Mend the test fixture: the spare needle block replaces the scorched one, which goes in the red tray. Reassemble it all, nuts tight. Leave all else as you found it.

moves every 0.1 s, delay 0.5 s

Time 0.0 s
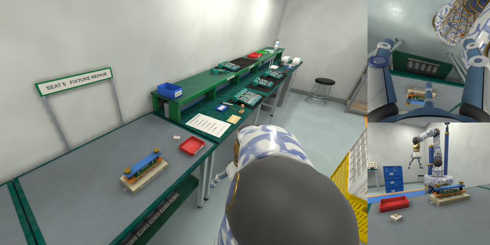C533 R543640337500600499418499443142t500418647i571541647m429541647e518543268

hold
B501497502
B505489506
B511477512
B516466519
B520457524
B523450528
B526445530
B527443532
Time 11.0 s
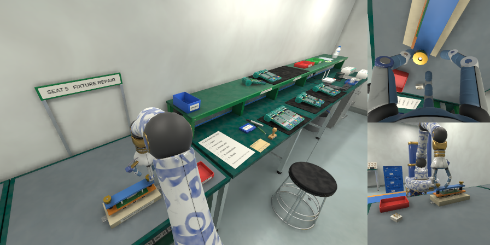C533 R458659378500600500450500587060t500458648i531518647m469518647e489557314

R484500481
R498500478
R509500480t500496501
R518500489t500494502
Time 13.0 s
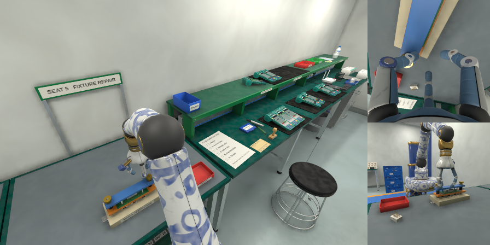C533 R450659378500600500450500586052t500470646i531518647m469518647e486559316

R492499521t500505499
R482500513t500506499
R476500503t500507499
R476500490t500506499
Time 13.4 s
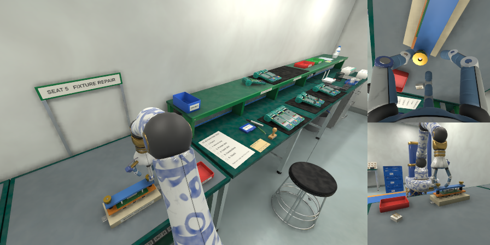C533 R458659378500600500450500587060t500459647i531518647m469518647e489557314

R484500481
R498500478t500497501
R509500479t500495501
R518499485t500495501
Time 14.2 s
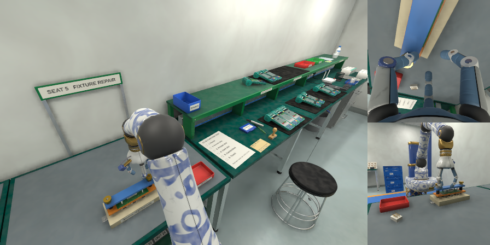C533 R450659378500600500450500586052t500469645i531518647m469518647e486559316

Rt500501500
R500500500
hold
Rt500504500i497499500m503499500
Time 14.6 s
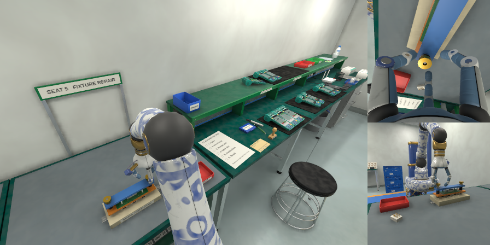C533 R458659372500600500450500587057t500463647i531518647m469518647e490555310

Rt500509500i492496500m507496500
R500500500500499500500t500512500i489494500m511494500
Rt500513500i489494500m510494500
R500499500500500500500t500511500i490494500m510494500
Rt500504499i495497498m505497498
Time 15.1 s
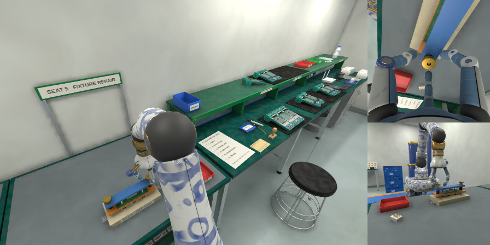C533 R459659372500600500450500587056t500464647i531518647m469518647e491554309

Rt500502500i498499500m502499500
R500500500t500503499i496498498m503498499
R500500500500499500500t500508497i491495496m508495497
R500500500500497500500t500512495i485492493m513492494
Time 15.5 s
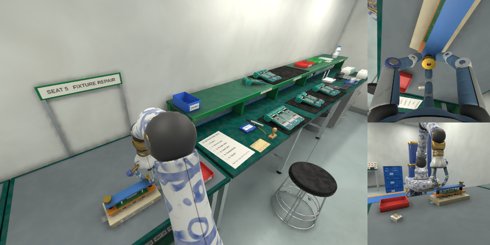C533 R459659372500600500449500586031t500477647i521512647m479512647e491554309

R500500500500492500500t500512495i485491493m514492493
R500499500500474500500
R501499500500454500500m515493493
R501500500500443500500t500510496i488493494m513494494
R500499501501441499500t500511495i487492493m515493493
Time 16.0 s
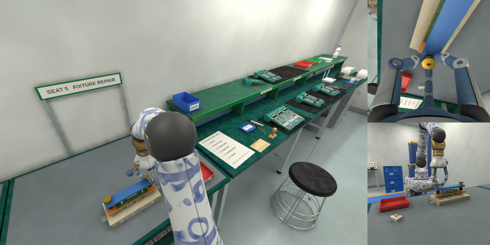C533 R459659372500600500449500586025t500480647i518510647m482510647e491554309

R500499501501442499500
R500500500500442500500
R500500500500442500500
R500499500500441500500
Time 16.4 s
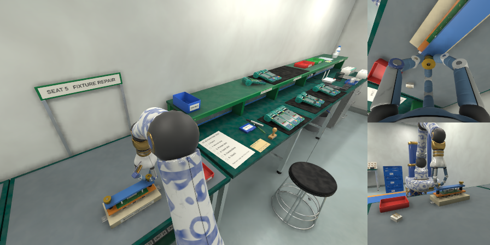C533 R459659371500600500421500561023t500481646i516510646m482509646e493554310

R499499500501441499500
R499500500501442499500
R499500500500442500500
R500500500500442500500
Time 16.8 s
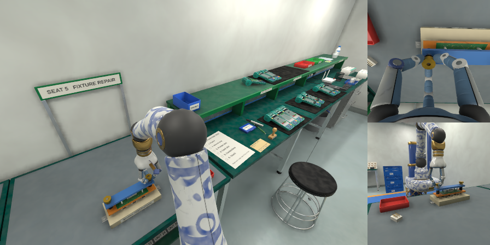C533 R459659371500600500402500478023t500481646i517510646m482510646e497554312

R500500499500442500500e515504508
R500499499500446499500
R500498500500466500500
R500497499500488500500
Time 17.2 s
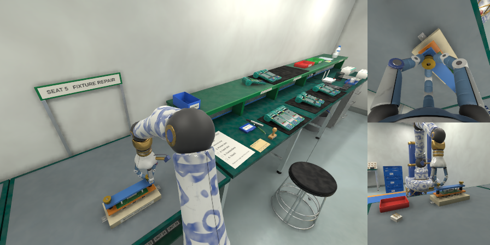C533 R459659372500600500454500411023t500481647i517509646m482509646e501555315

R500498499500498500500
hold
hold
R500493500
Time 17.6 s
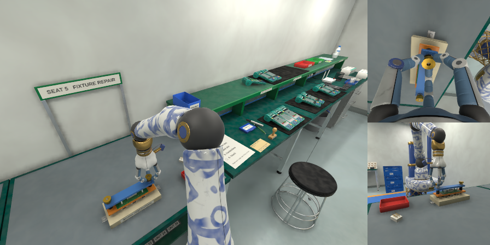C533 R459659371500600500537500407023t500481647i517509646m482510646e506557318

R499487501500504500500
R495485506500519500500
R490487514500537500500t500510496i488495495m512493494
R485496521500548501500t500509497i490495496m510494495
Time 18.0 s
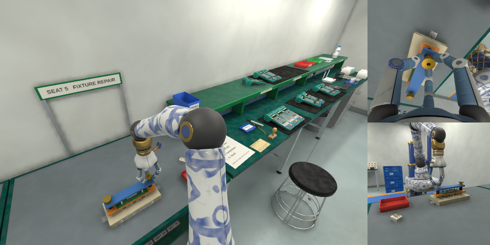C533 R459658371500600500547500412023t500481647i517509646m483510646e507557318

R482505525500552501500t500510496i488494495m512493494
R481511527500553500500t500511495i487493493m514492493
R481514526500553500500i486492493
R482517524500554501500
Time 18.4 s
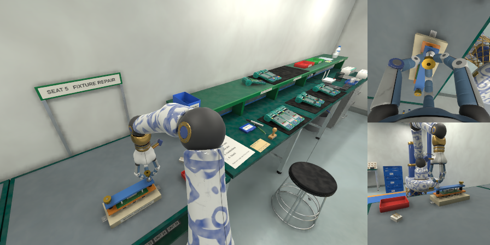C533 R458653374500600500529500404023t500481646i517509646m482510646e506556317

R483520522500554501500
R486524520501554500500
R488528516501554500500
R491531512500554501500
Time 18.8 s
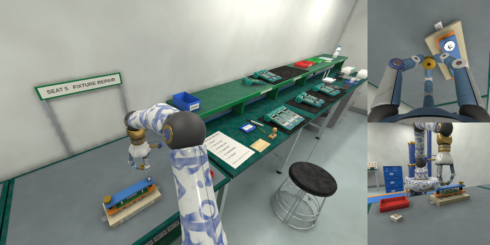C533 R450655384500600500453500411023t500481647i517510647m482510646e498562324

R494532509500553501500
R496530505500549500500
R498526502501541500500
R500520501501524500500
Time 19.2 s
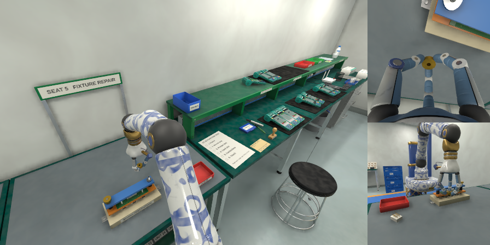C533 R444665394500600500404500472023t500481646i517510647m482510646e487571331

R500513500500509501500
R500506500t500509496i489494495m512493494
R500502499t500507497i491495496m510494495
hold
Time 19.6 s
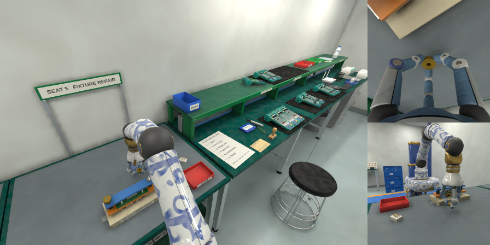C533 R441679397500600499411500546023t500481646i517510647m482510646e479579334

Rm511494495
Rt500506497i493496497m509495496
Rt500502499i497499499m503498499
R500500500500499500500t500499500i501500500m499500500
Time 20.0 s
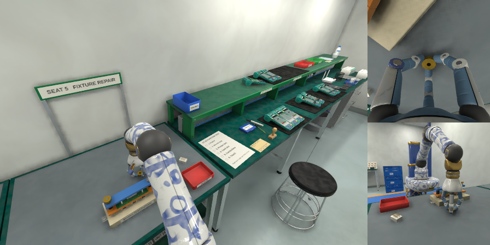C533 R441683397500600500419500558023t500481646i517510647m482510646e477582335

Rt500499500i501501500m499501500
R500499500500501500500t500498500i502501500m499501500
R501493500500505500500t500498500i502501500m498501500
R500485500500511500500t500494500i505503500m495503500
R498474496500521500500t500489500i509505500m491506500
R496466490500530500500m493505500
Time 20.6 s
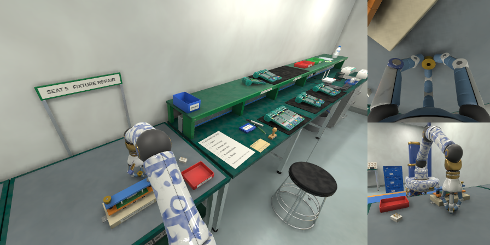C533 R441683397499600500418500557026t500480647i518510647m481510647e477582335

R494464479500537500500
R490464470499542500500
R487468463499544500500
R485473459499544500500
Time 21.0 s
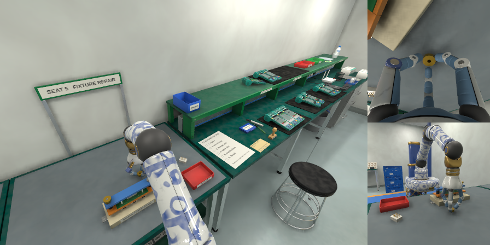C533 R441679397500600500426500567034t500475647i521512647m478512647e477580334

R485477457499544500500
R485480456499545500500
R484482455499545500500
R484484455499544500500
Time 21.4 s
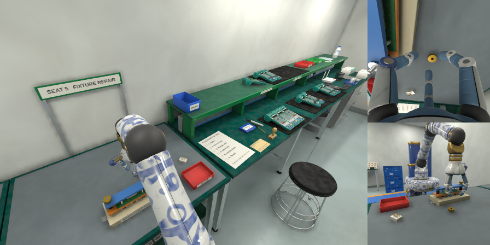C533 R437664387500600500474500597049t500467647i528516647m472516647e475570324

R484489455499543500500
R485496457499541500500
R488507467499535500500
R493516479499529500500
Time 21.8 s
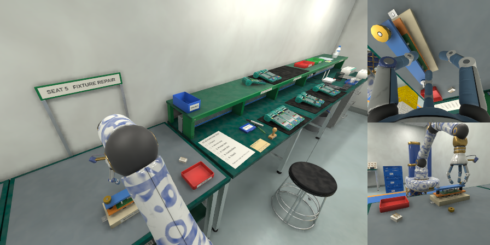C533 R431654368500600500540500592049t500467647i528516647m472516647e473560308

R497518490500522500500
R499516497500515500500
R500512500500509500500
R500509501500505500500
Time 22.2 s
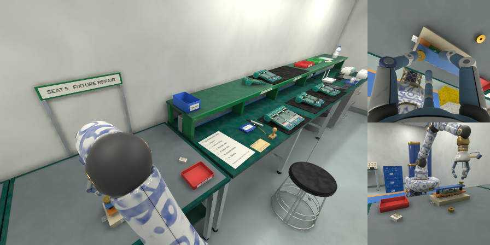C533 R424651350500600500586500552049t500467647i528516647m472516647e473555294

hold
R500501500
hold
hold
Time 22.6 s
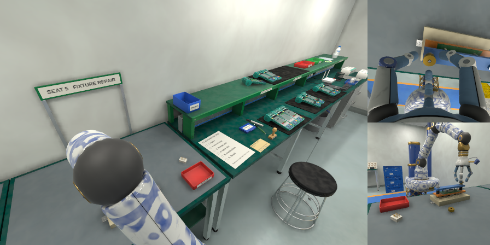C533 R422658346500600500597500524049t500467647i528516647m472516647e469555292

R501500500t500506500i494497500m505497500
R502500500t500511500i489494500m510494500
Rt500512500i489493500m511494500
R501500501499499500500t500502499i497498499m503498499
Rt500507498i491495496m509495497
R500500500500498500500t500511495i485491492m514492493
